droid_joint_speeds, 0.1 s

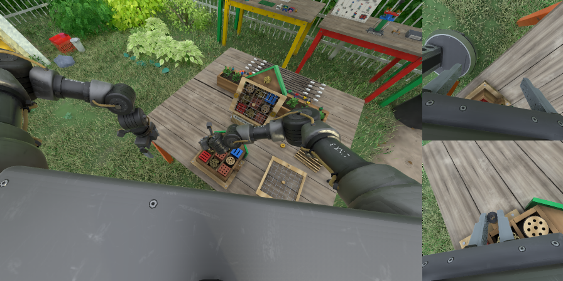R joints 63 2 -117 83 -16 -43 -75, 503 95 136, 49 42 -76, 66 -75 0, 18. L joints 89 48 -123 121 -60 -17 72, 390 326 231, 0 -1 -100, 100 7 0, 110. Torso joints 909. Base. Camera 115 9 846, 48 6 -88, 12 -99 0

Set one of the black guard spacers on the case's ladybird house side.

[-0.07, -0.04, -0.07, -0.13, 0.12, 0.05, -0.07, 0.92, 0.00, 0.00, 0.00, 0.00, 0.00, 0.00, -0.01, 0.00, 0.000, 0.000, 0.000, 0.00]
